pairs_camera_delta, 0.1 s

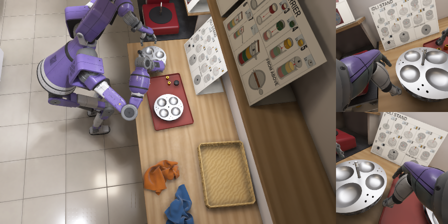R -72 -278 1750, -13 17 98, 97 -19 16, 51, tips 15 2 125, 15 92 126, 6 44 75, -10 40 66. L -130 -465 1836, 1 66 75, -96 21 -17, 52, tips 15 -1 124, 15 -92 125, 6 -44 74, -10 -40 66. Base. Camera 1551, 7 -43 -90

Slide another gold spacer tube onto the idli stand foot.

R: position x=+11 y=+8 z=-9 rotation rx=+0.6 ry=+2.6 rz=+6.0 grip=-14 thumb thumb_x=+0 thumb_y=+11 thumb_z=+0 index index_x=+0 index_y=-11 index_z=+0 middle middle_x=+0 middle_y=+0 middle_z=+0 ring ring_x=+0 ring_y=+0 ring_z=-1 | L: position x=+2 y=-16 z=-29 rotation rx=+0.0 ry=-0.1 rz=+0.0 grip=-1 thumb thumb_x=+0 thumb_y=+0 thumb_z=+0 index index_x=+0 index_y=+1 index_z=+0 middle middle_x=+0 middle_y=+0 middle_z=+0 ring ring_x=+0 ring_y=+0 ring_z=+0
